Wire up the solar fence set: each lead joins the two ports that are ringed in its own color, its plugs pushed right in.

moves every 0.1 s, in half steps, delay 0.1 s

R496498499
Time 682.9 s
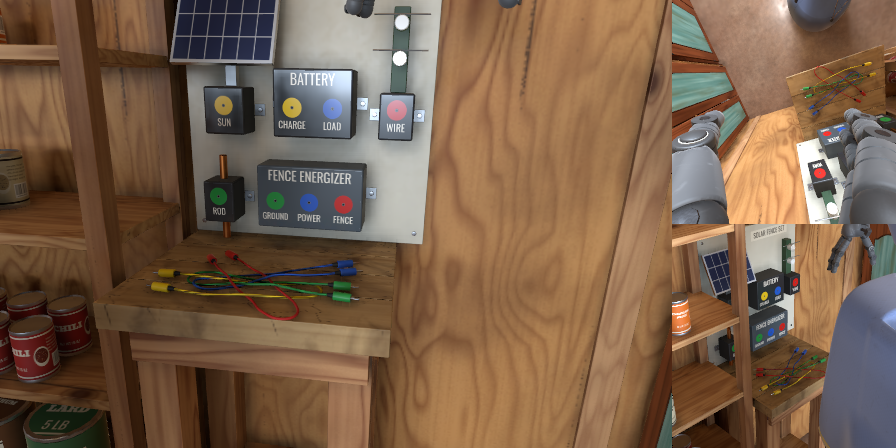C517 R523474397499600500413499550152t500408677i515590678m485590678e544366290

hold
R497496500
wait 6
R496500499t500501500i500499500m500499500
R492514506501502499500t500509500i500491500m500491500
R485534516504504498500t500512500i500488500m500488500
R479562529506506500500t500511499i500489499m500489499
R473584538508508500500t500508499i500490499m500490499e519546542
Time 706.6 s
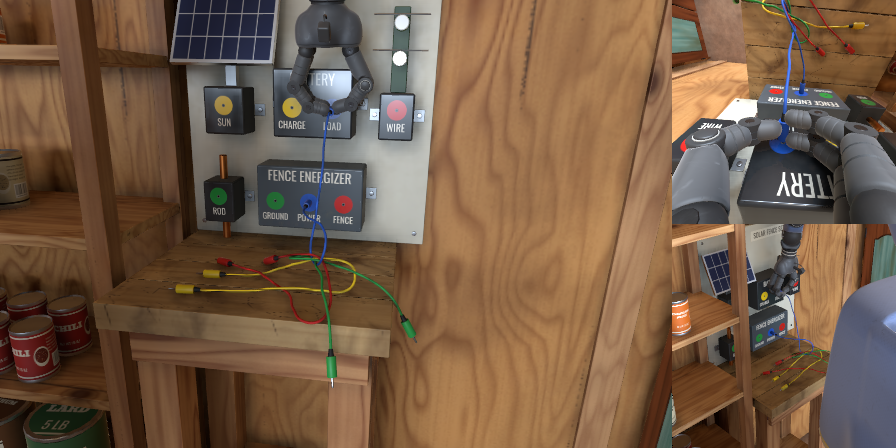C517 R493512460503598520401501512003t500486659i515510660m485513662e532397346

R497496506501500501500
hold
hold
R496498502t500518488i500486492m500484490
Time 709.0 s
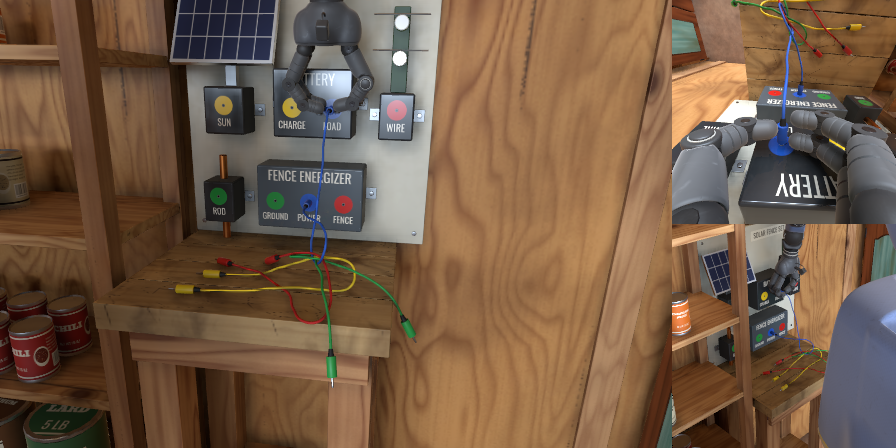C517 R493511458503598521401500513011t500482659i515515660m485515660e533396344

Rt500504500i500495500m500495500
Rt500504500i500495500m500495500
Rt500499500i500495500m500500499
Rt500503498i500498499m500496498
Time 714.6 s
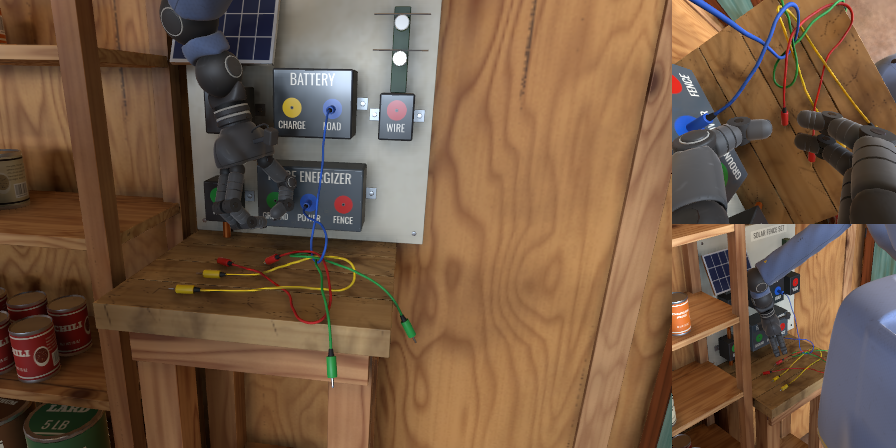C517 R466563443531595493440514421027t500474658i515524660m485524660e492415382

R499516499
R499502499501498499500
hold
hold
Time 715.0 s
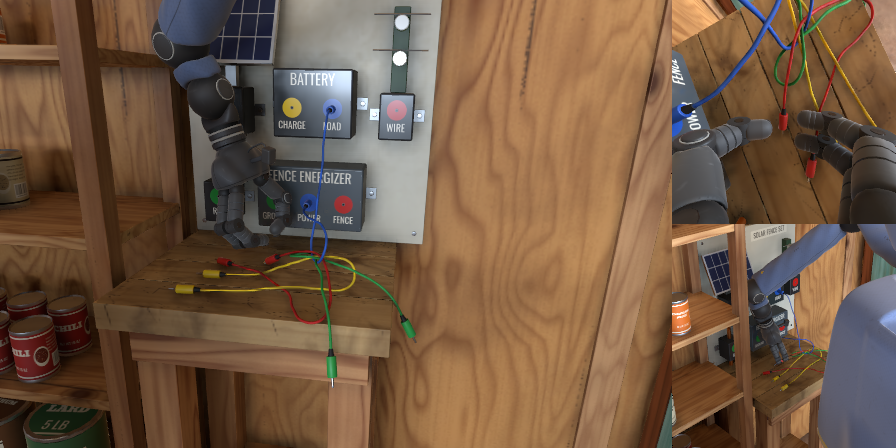C517 R466567443534594494445515418027t500474658i515524660m485524660e491417383

R500506500
R503516500
R507528498
R511534497501500501500
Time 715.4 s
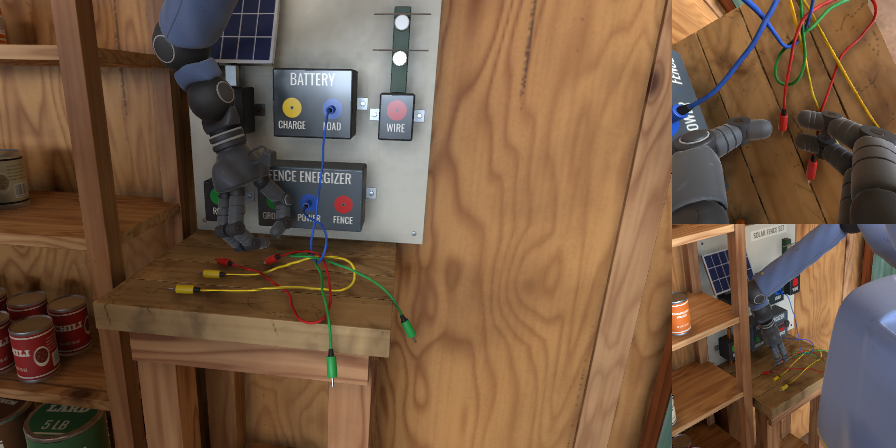C517 R467570443534594494445515418027t500474658i515524660m485524660e492420384

R511534497
R510526498
R504518498
R501508499
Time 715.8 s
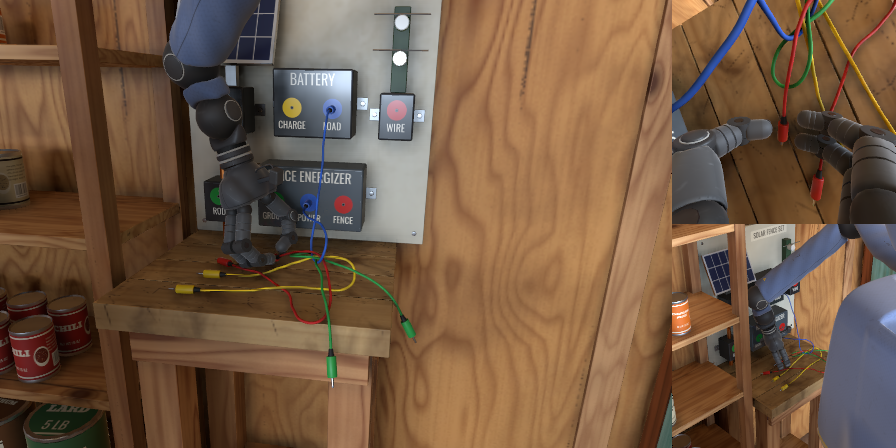C517 R470577443534594495445515418027t500474658i515524660m485524660e494425384

hold
R499498499
hold
hold
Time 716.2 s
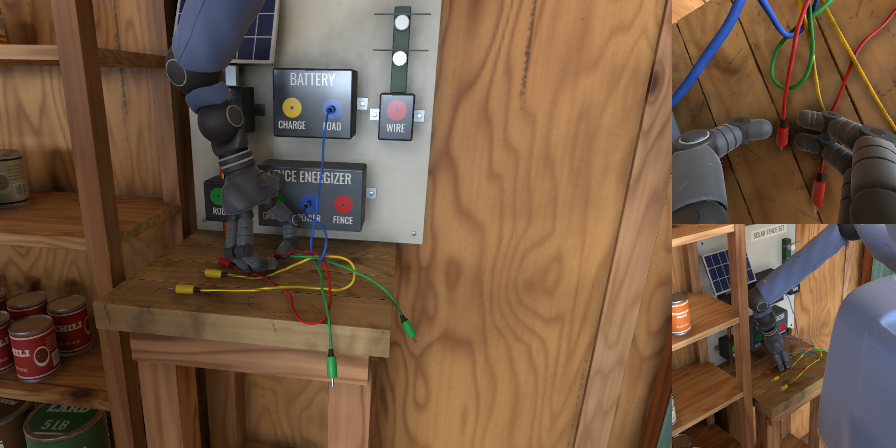C517 R470578443534594495445515418027t500474658i515524660m485524660e494425384

hold
R500498497t500505500i500495500m500495500
R503500497
Ri500495500m500495500
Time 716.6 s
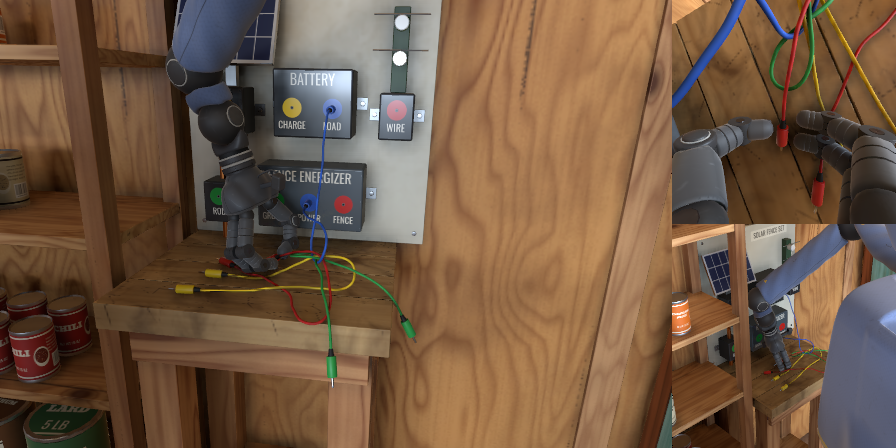C517 R470578442534594495445515418021t500478658i515521660m485521660e495425384

R499498499t500503500i500495500m500495500
Ri500495500
Rt500503500i500495500m500495500
Rt500503500i500495500m500495500
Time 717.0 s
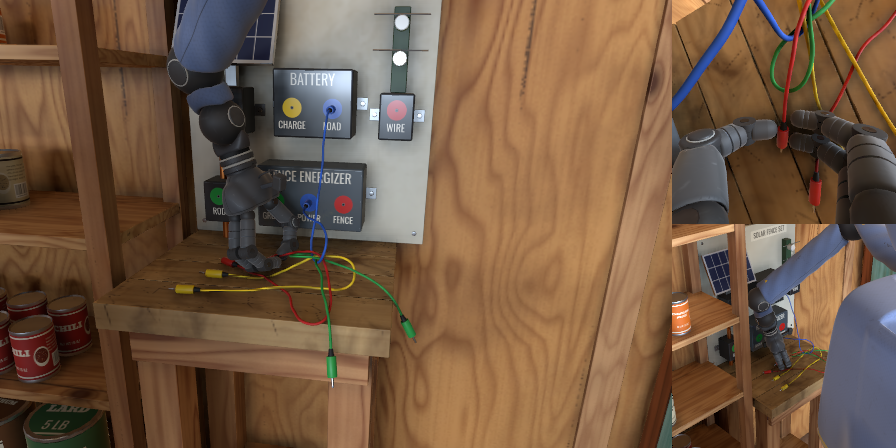C517 R470578442534594495445515418013t500481658i515515660m485516660e495425384

Rt500504500i500495500m500495500
Rt500499500i500495500m500501500
Rt500499500i500499500m500499500
Rt500507496i500495497m500494497
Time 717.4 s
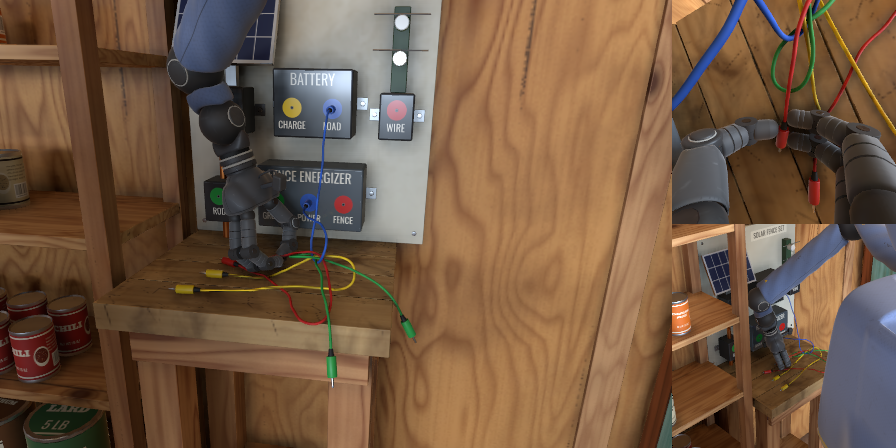C517 R470578442534594495445515418010t500481659i515511661m485515660e495425384

Rt500515492i500490494m500488494
Rt500519489i500486492m500484492
Ri500486492
hold
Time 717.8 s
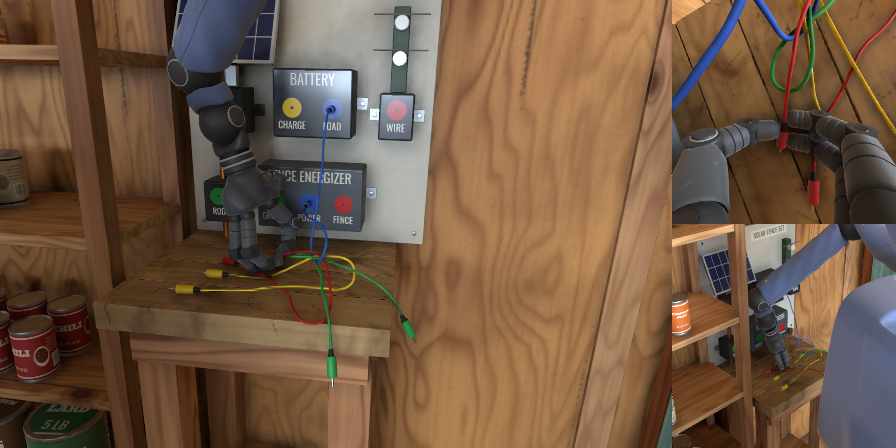C517 R470578442534594495445515418005t500485658i515510659m485513660e495425384

hold
hold
R497486497m500484492
R494472495500502500500
R491446489500506503500
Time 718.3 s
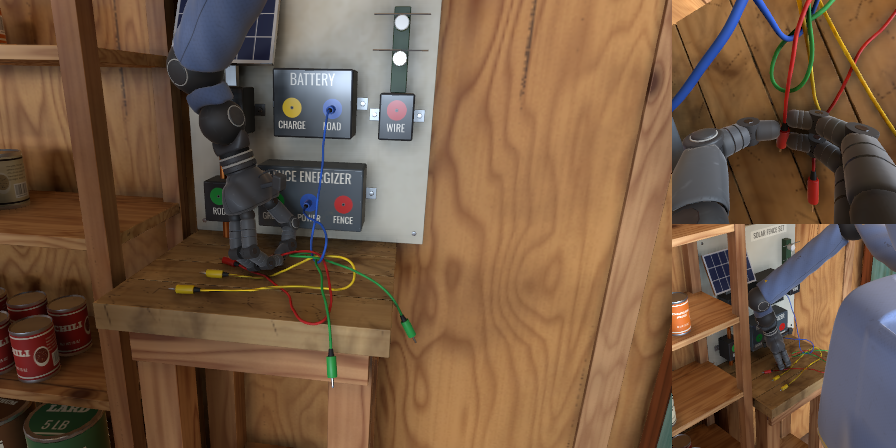C517 R470576442534594495445515418005t500485658i515510659m485513660e495423383

R491426481499512507500e524454476
R496412469501522514500e552448458
R501410455502532521500e583454438
R511418437504538525500
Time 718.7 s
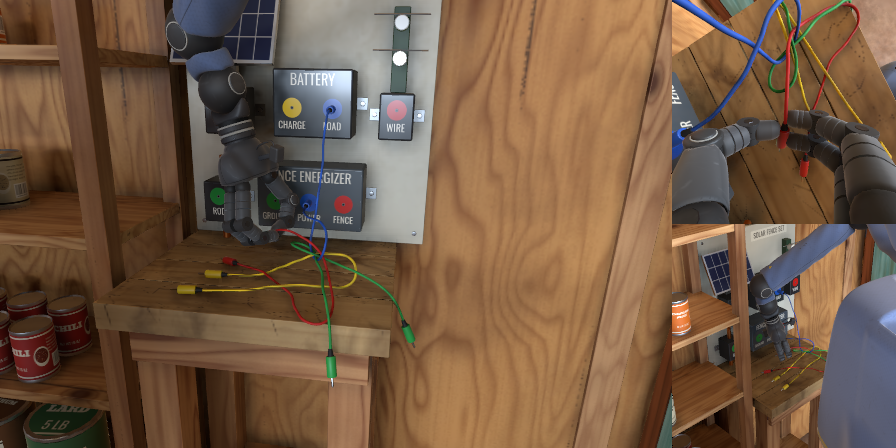C517 R469561437526596492434512426005t500485658i515510659m485513660e507412374

R522430428504538525500e617474407
R542446433504538525500e613476400
R560460443505536524500e614490393
R579474461508536524500e616514387
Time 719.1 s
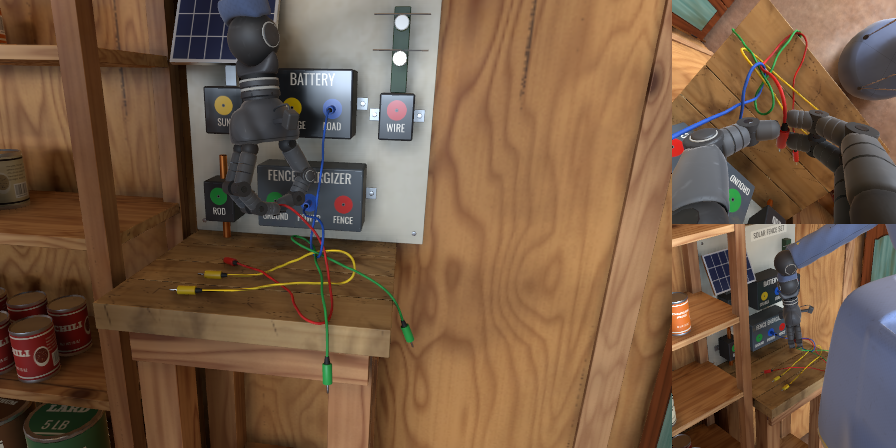C517 R476547424506599492415501447005t500485658i515510659m485513660e531406352

R594490480511538524500e612534386
R597502507511538524500
R591510531512538522500
R573518556515538519500
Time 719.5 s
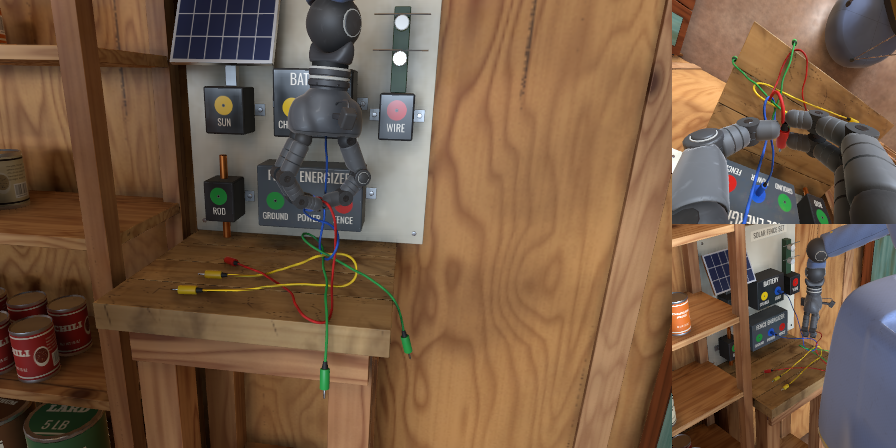C517 R495546422488599501405489471005t500485658i515510659m485513660e551414331

R554524574519538518500e539566466
R532530583521538516500e526564483
R513532587522536515500
R485532579517528511500
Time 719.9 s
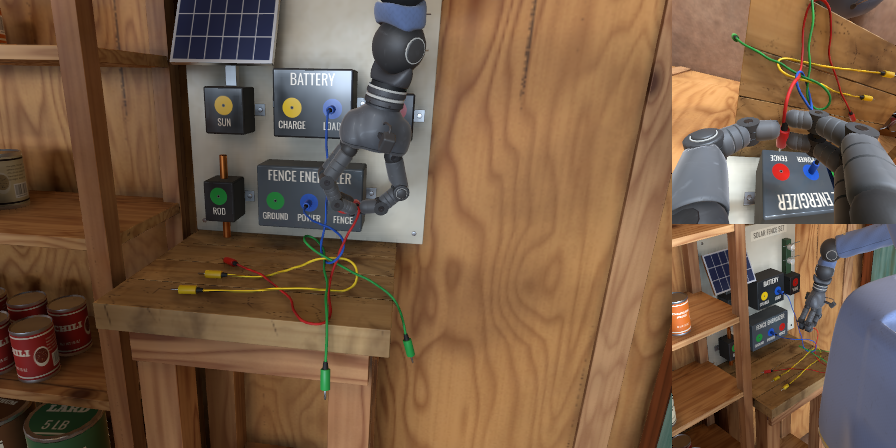C517 R506552439477596517403478497005t500485658i515510659m485513660e557427327

R459528566512516505500
R453518546
R462510527504502498500
R479504511
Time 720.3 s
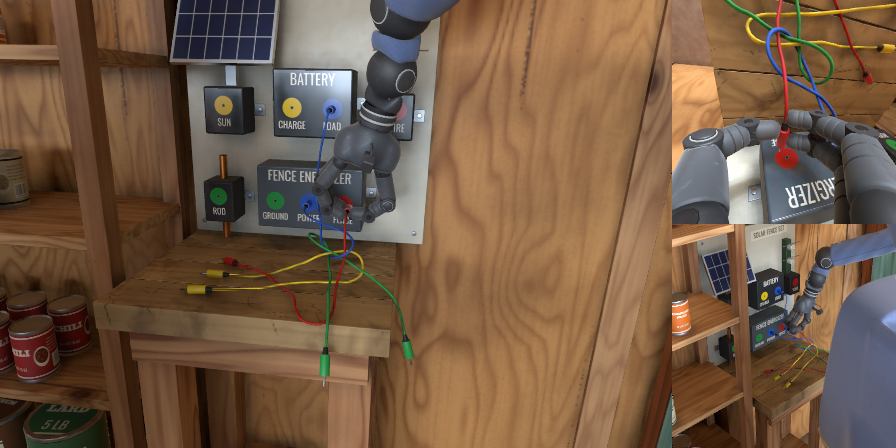C517 R499557451476594526404474505005t500485658i515510659m485513660e554434333

hold
hold
hold
hold
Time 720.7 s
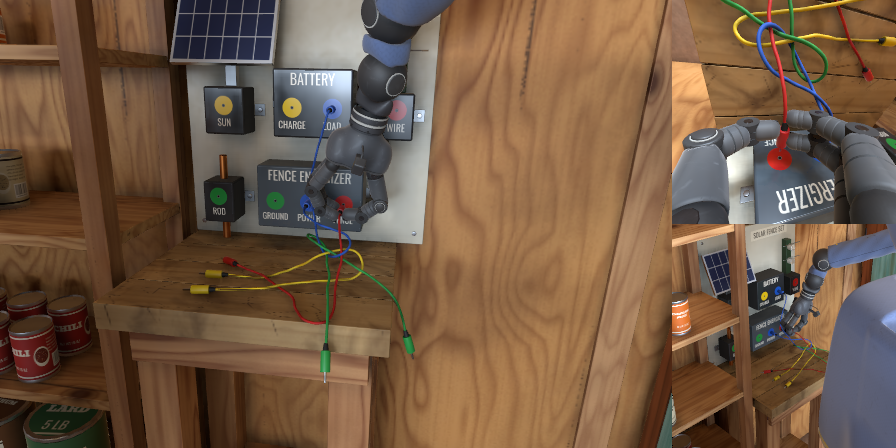C517 R498558452476593527404474506005t500485658i515510659m485513660e554435334

hold
hold
hold
hold
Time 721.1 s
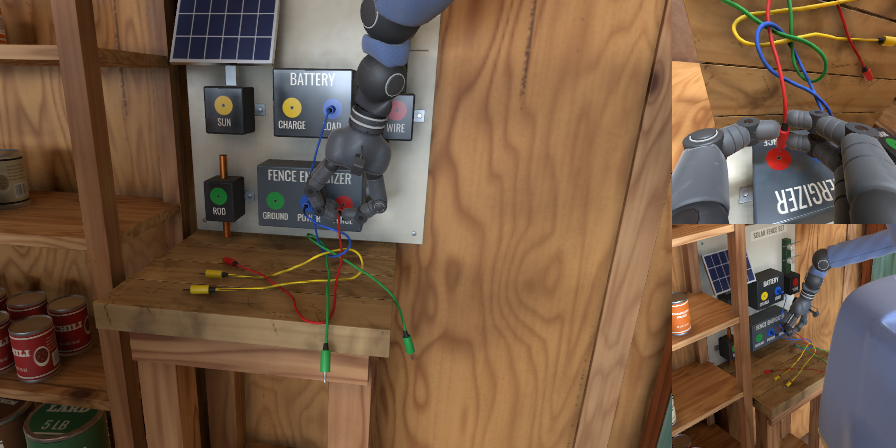C517 R498558452476593527404474505005t500485658i515510659m485513660e554435334

hold
hold
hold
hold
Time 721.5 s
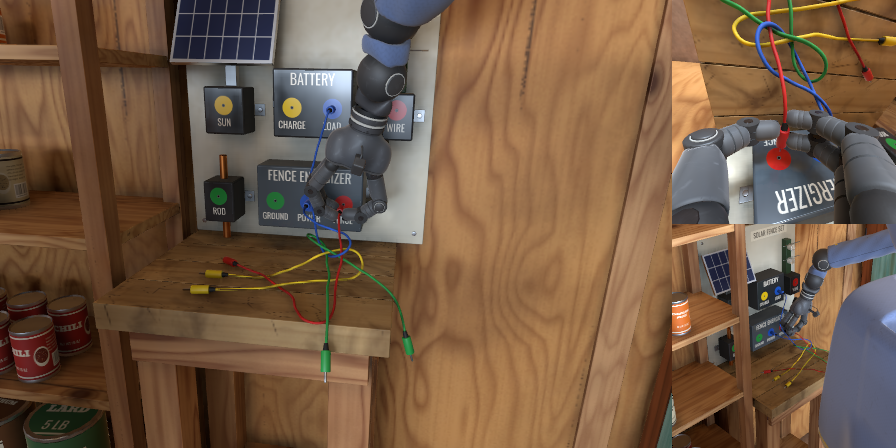C517 R498558452476593527404474505005t500485658i515510659m485513660e554435334

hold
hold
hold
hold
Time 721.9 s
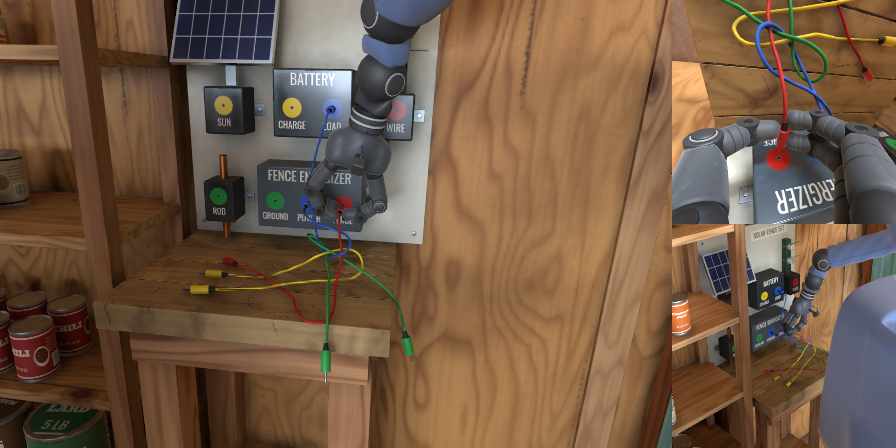C517 R498558452476593527404474505005t500485658i515510659m485513660e554435334

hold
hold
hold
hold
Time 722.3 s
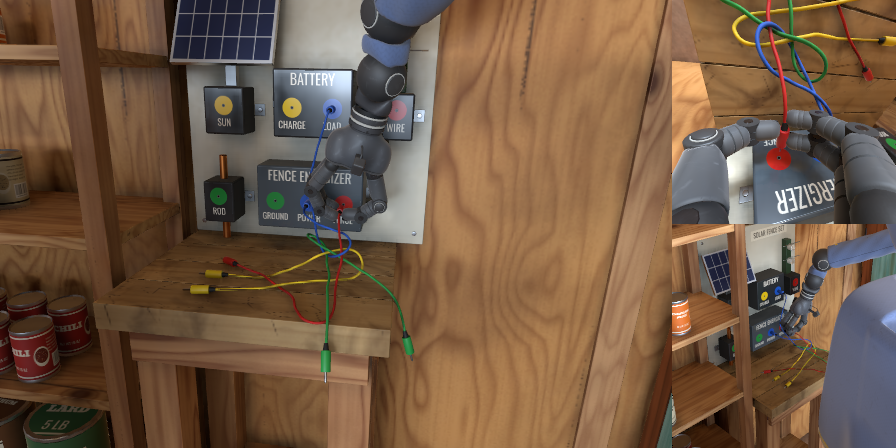C517 R498558452476593527404474505005t500485658i515510659m485513660e554435334

R497498500
R497498506
R498498509501498499500
R498498511
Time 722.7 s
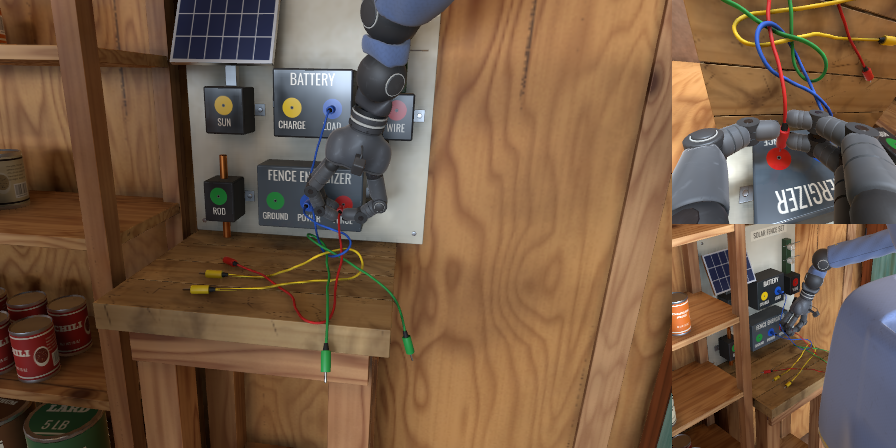C517 R498558453476593527404474505005t500485658i515510659m485513660e554435334

R498498511
R498498511
R499498510
R501498511
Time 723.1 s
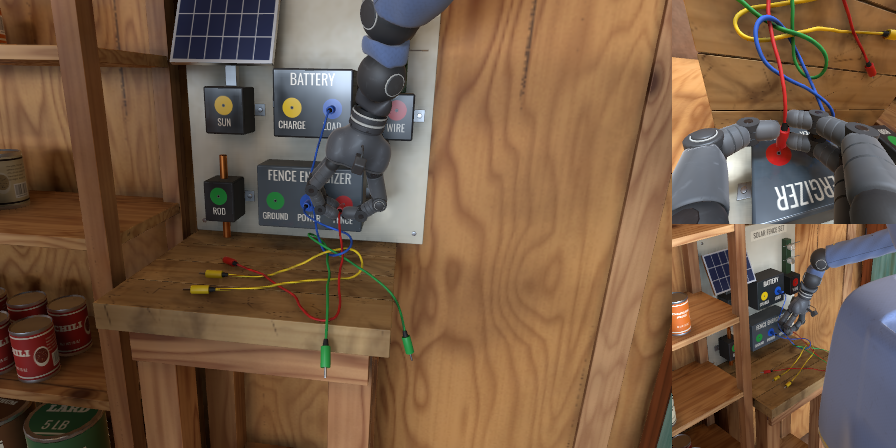C517 R498558455476593527404474504005t500485658i515510659m485513660e553435336

R501498511
R499498510
R498498511
R499498516
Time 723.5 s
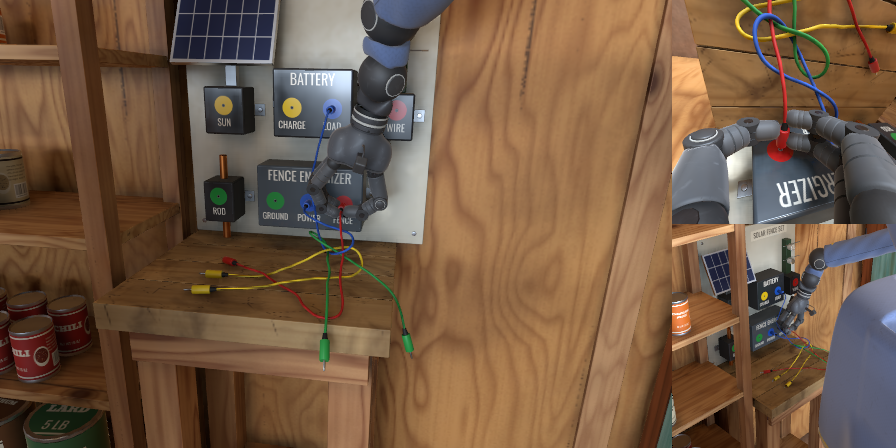C517 R498558457476593527404474504005t500485658i515510659m485513660e552436337

R499500516
R499498516
R499498518
R501498523
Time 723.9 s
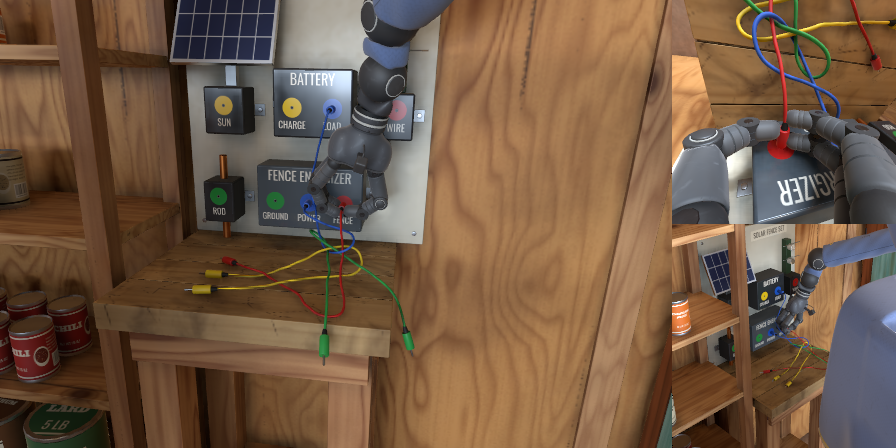C517 R499558459476593528404474504005t500485658i515510659m485513660e551436338

R499498518
R501496520501502499500
R499498518
R499498513501500499500
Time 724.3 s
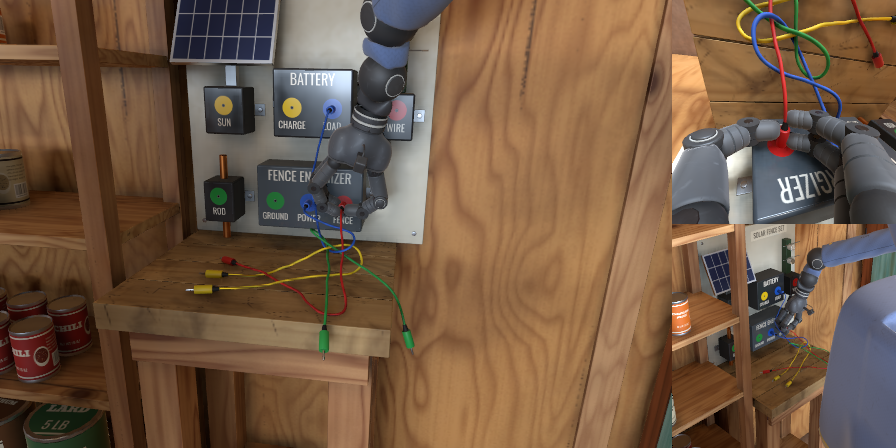C517 R499558460476593528404474505004t500485657i515510659m485513660e551437339

R499498507
R497496503500500500500
R497496500
hold
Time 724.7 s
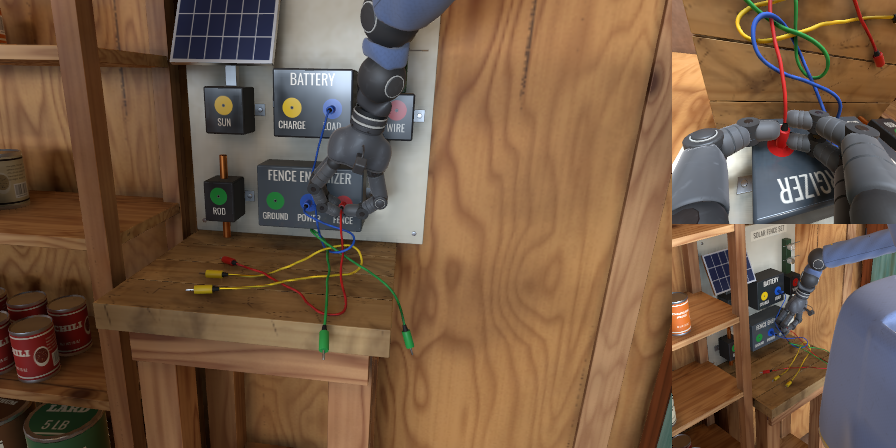C517 R499558459476593529404474504004t500485657i515510659m485513660e552437337

hold
hold
R496498502t500516491i500487493m500486492
R496498499t500508495i500495496m500493495
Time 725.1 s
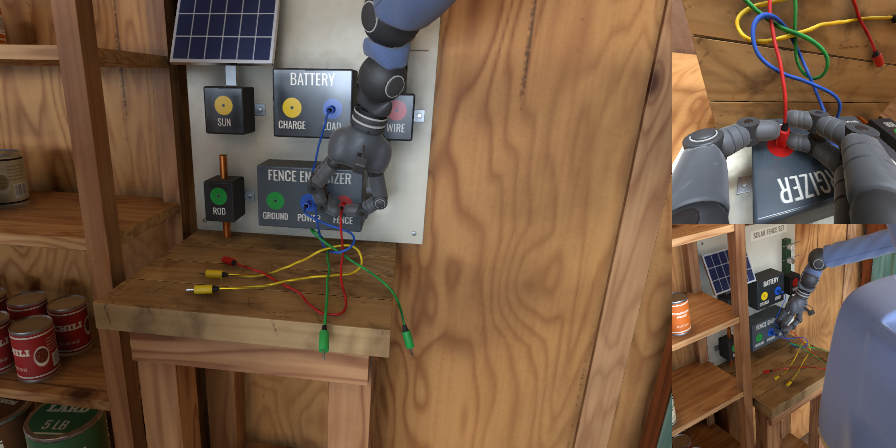C517 R499558459476593529404474504004t500485657i515510659m485513660e552437337

Rt500497500i500506500m500504499
Rt500492502i500511501m500508500
Rt500491502i500512501m500509500
R496498499501500499500t500493501i500508501m500508501
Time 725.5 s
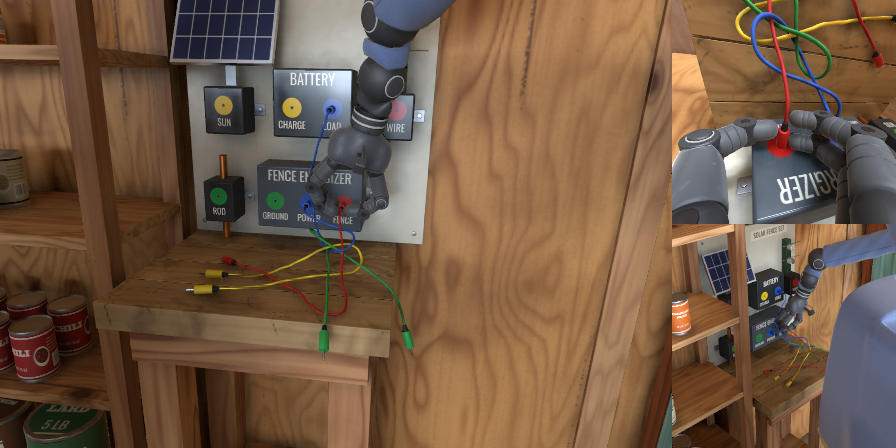C517 R498558459476593529404474504019t500478659i515520660m485520660e552437337

Rt500498500i500503501
R499494499m500503500
R501478496t500501500
R504460487
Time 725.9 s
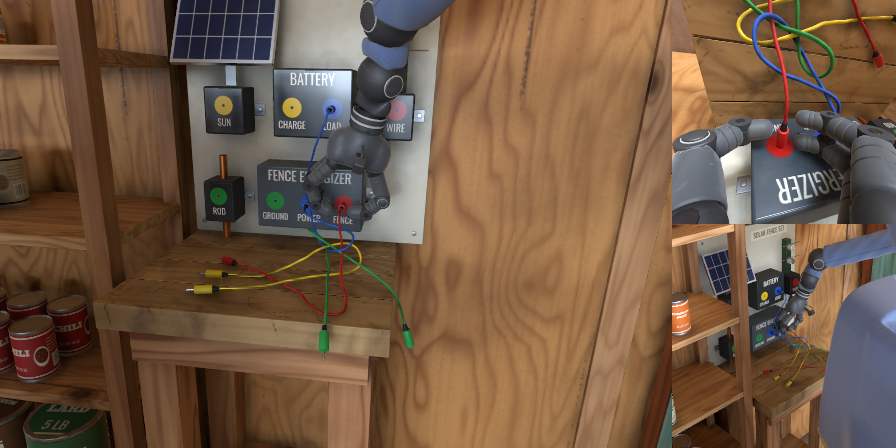C517 R499556459477593530403474504025t500476659i515523660m485525660e553436336

R507442463m500500501
R513436436m500499501e530460441
R514448413499496499500m500498500
R511470399499490499500
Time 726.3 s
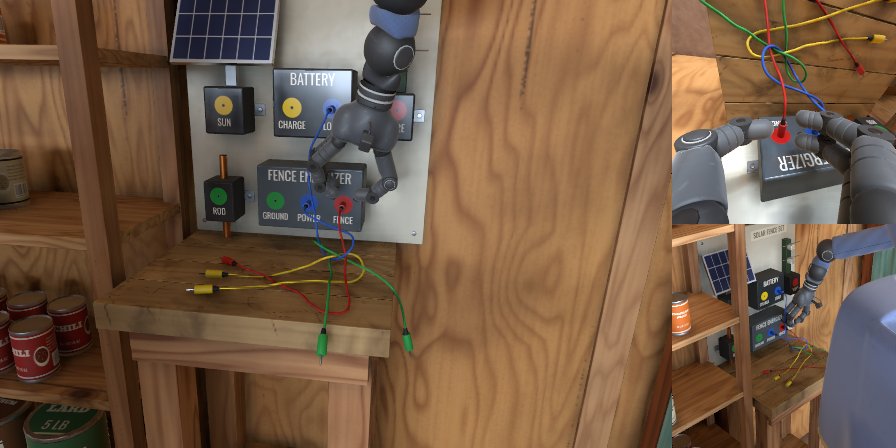C517 R502545447477593530403475503025t500476659i515523661m485524661e559428324

R498488395496480499500m500498500
R481494396494472497500m500498500e523486445
R453498409496468496500e510480468
R429500427496466496500
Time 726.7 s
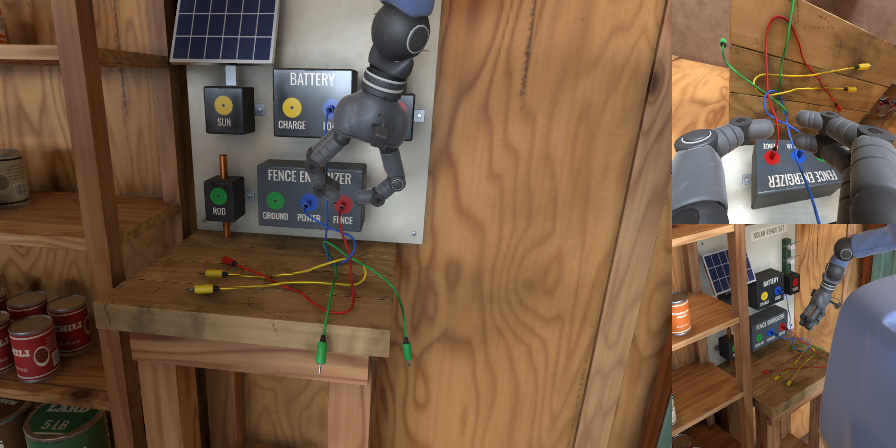C517 R498543425474594524404477486024t500476659i515523661m485522660e564424312

R407508459496464496500
R396512489497464494500
R393520516497466494500e453498593
R398526532497466494500e443500605
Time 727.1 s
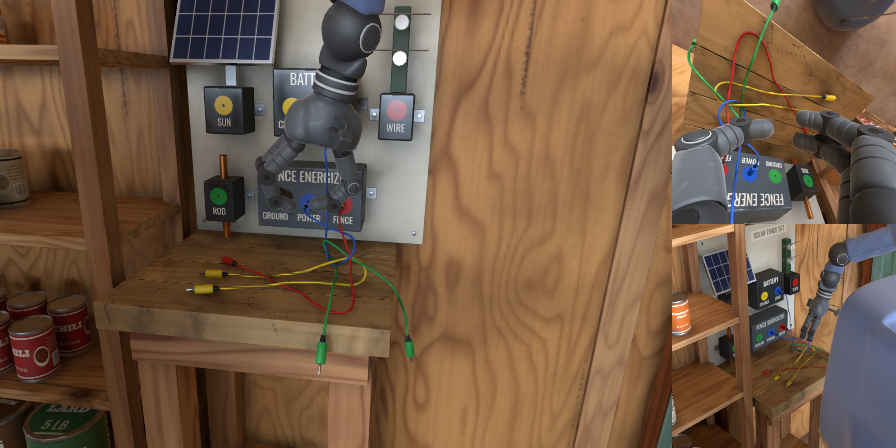C517 R478546421473595516409480463023t500476659i515523661m485522660e558423324

R406532547497466494500e434506608
R416536556498466496500e431516605
R428542567500468494500e424518604
R435546571501468496500e424524598
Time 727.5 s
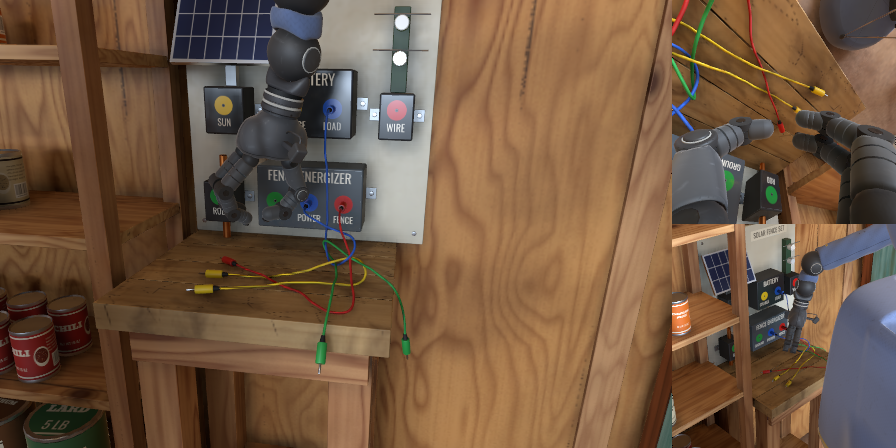C517 R460555433474596507421483441023t500476659i515523661m485522660e542424347

R439554567501468496500e422530591
R450552558501472496500
R470548533503480497500
R489534512503486497500
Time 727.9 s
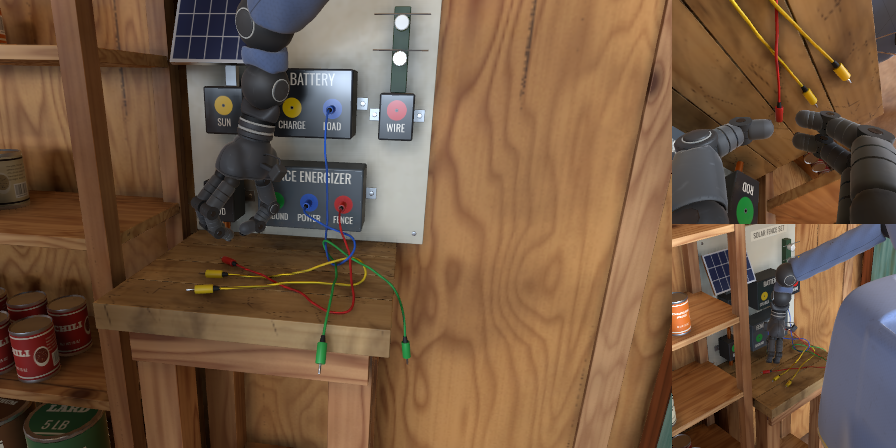C517 R450567444475597502434484426023t500476659i515523661m485522660e528430363

R500516500
hold
hold
hold
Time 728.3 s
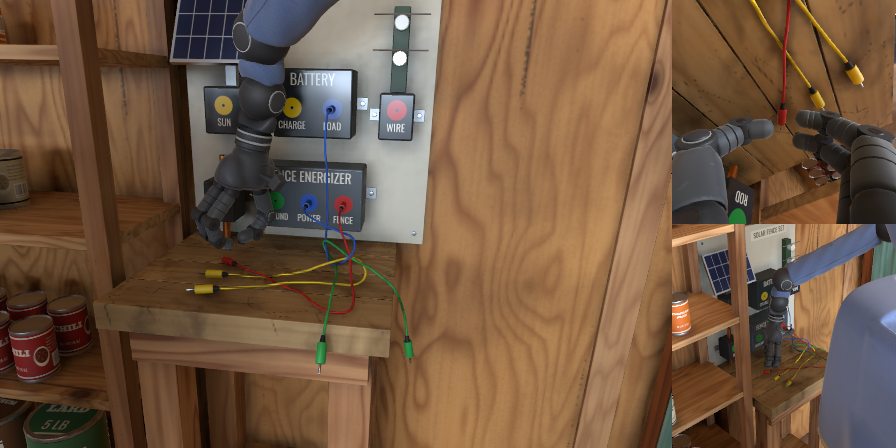C517 R450569444476597502436485424023t500476659i515523661m485522660e527431364

hold
hold
hold
hold
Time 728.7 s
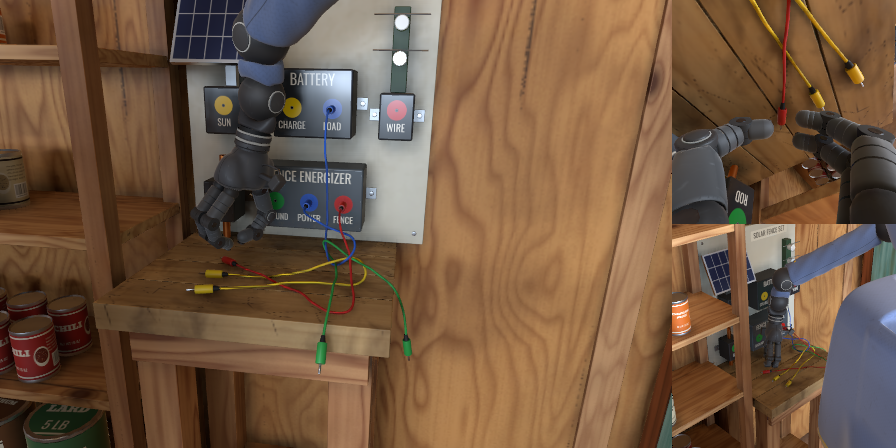C517 R450569444476597502436485424023t500476659i515523661m485522660e527431364

hold
hold
hold
hold
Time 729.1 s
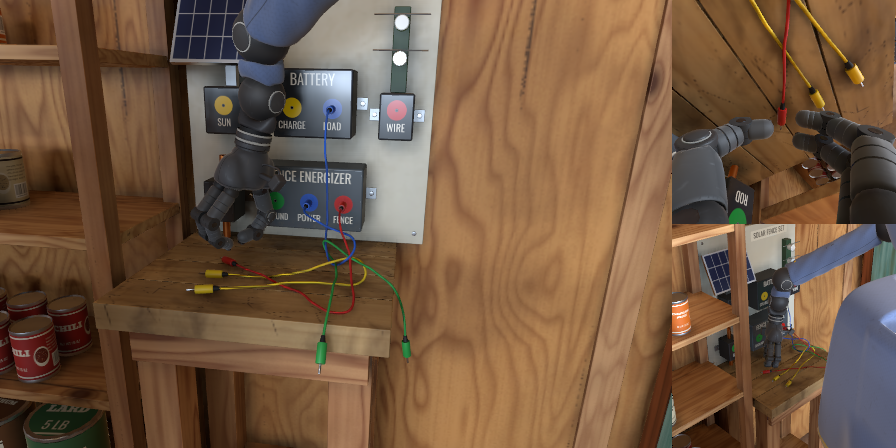C517 R450569444476597502436485424023t500476659i515523661m485522660e527431364

R496506499
R494516497500502500500
R496526496
R497532497500504500500
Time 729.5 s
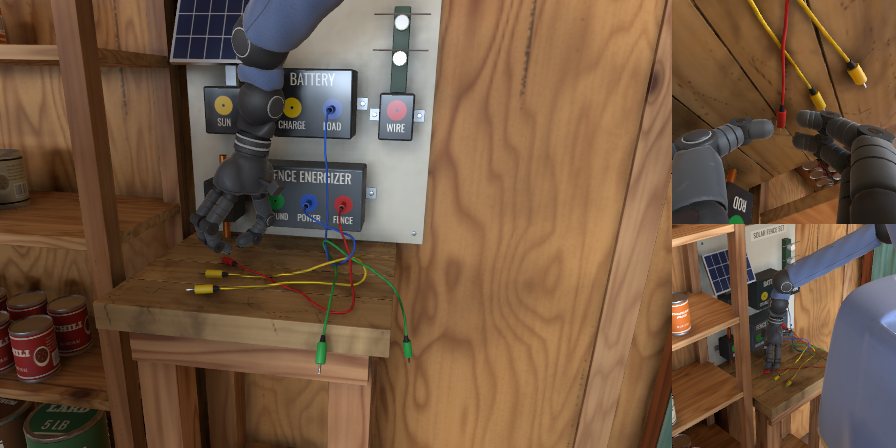C517 R449572444476597502436485425023t500476659i515523661m485522660e527434365

R497532497
R497526497
R497514500
R497506500
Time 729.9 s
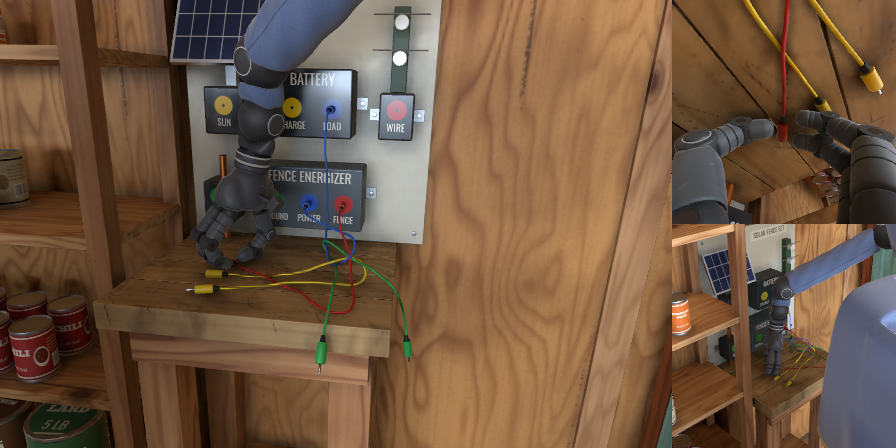C517 R449578444475597502435485426023t500476659i515523661m485522660e527438366

R497502500
hold
hold
hold
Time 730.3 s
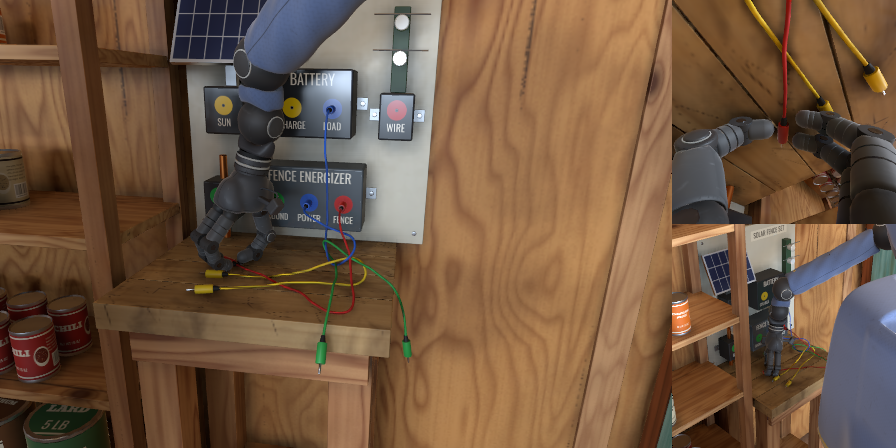C517 R449579444476597502434485426023t500477658i515523661m485522660e527438366

hold
hold
hold
hold
R497500497t500504501i500494500m500495500
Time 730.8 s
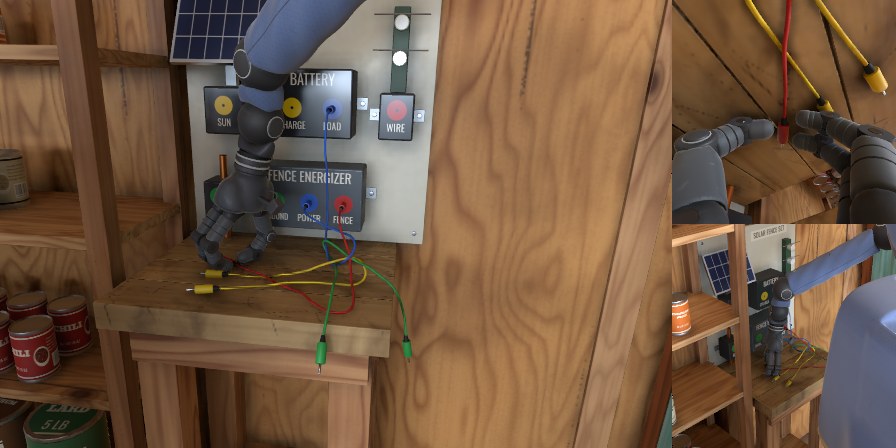C517 R449579444476597502434485426023t500477658i515523661m485522660e527438366

hold
Rt500504500i500494499m500495499
R497498497t500503500i500494500m500495500
Rt500503500i500495500m500495500
